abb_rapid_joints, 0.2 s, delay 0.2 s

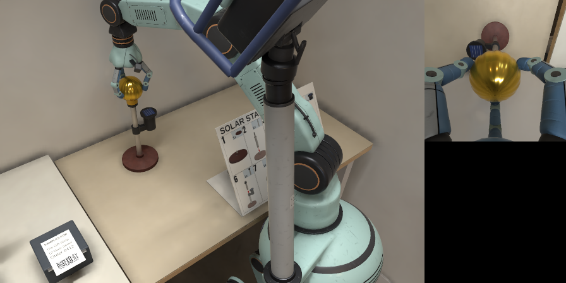R joints -9 27 64 -2 78 -35, 562 85 315, 1 0 -100, 72 69 0, 73, tips 0 -45 146, 38 22 146, -38 22 146. Torso joints 220. Base. Camera -309 697 1020, 49 -56 -67, -75 -66 2
MoveAbsJ [-9.0,27.3,64.4,-1.9,78.0,-34.8], vmax, fine, tool0;
g_MoveTo 72.6;
Set_thumb [0.0,-45.0,146.4];
Set_index [38.0,22.4,146.2];
Set_middle [-38.0,21.7,146.4];
Set_torso [219.8];
Set_base [0.0,0.0,0.0];

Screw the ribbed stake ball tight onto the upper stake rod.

MoveAbsJ [-9.0,27.7,64.2,-1.7,78.3,-13.5], vmax, fine, tool0;
g_MoveTo 57.8;
Set_thumb [0.0,-30.8,143.9];
Set_index [20.9,11.5,142.2];
Set_middle [-19.1,10.7,141.4];
